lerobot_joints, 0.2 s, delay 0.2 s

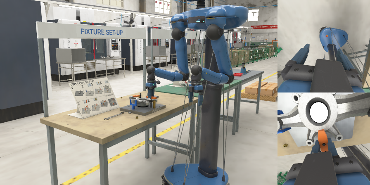R joints 6 -16 124 0 -108 58, 327 -242 971, 0 0 -100, -90 -43 0, 28. L joints 4 -31 141 0 -110 -4, 235 226 1013, 0 0 -100, 0 -100 0, 94. Torso joints 827. Base. Camera 1338 1571 1432, -43 -88 -20, -90 44 -1
{"right_j1.pos": 6.1, "right_j2.pos": -16.1, "right_j3.pos": 124.0, "right_j4.pos": 0.1, "right_j5.pos": -108.0, "right_j6.pos": 58.2, "right_grip.pos": 30, "left_j1.pos": 3.9, "left_j2.pos": -31.2, "left_j3.pos": 141.3, "left_j4.pos": 0.0, "left_j5.pos": -110.1, "left_j6.pos": -3.9, "left_grip.pos": 100, "t1.pos": 827.4, "forward.pos": 0.0, "left.pos": 0.0, "turn_left.pos": 0.0}

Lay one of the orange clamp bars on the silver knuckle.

{"right_j1.pos": 6.1, "right_j2.pos": -16.6, "right_j3.pos": 120.8, "right_j4.pos": 0.1, "right_j5.pos": -104.2, "right_j6.pos": 58.2, "right_grip.pos": 0, "left_j1.pos": 4.0, "left_j2.pos": -31.2, "left_j3.pos": 141.3, "left_j4.pos": 0.0, "left_j5.pos": -110.1, "left_j6.pos": -4.0, "left_grip.pos": 100, "t1.pos": 827.5, "forward.pos": 0.0, "left.pos": -0.1, "turn_left.pos": 0.0}
